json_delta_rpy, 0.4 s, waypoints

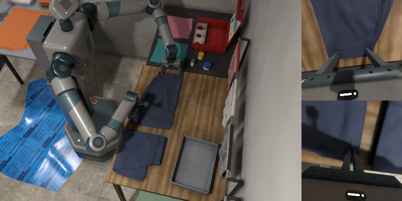R 461 -192 818, 5 0 -100, 0 -100 0, 10. L 612 224 819, 0 0 -100, -100 0 0, 109. Base. Camera 788 -1038 2436, -14 53 -84, 98 22 -2

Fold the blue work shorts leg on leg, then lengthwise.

{"right": {"position": {"x": -0.3, "y": 0.2, "z": -1.0}, "rotation": {"roll": 0.0, "pitch": 0.1, "yaw": 0.0}, "grip": 0.05}, "left": {"position": {"x": -0.3, "y": 0.3, "z": -2.1}, "rotation": {"roll": 0.0, "pitch": -0.1, "yaw": 0.1}}, "base": {"forward": 0.2, "left": 0.0, "turn_left": 0.0}}
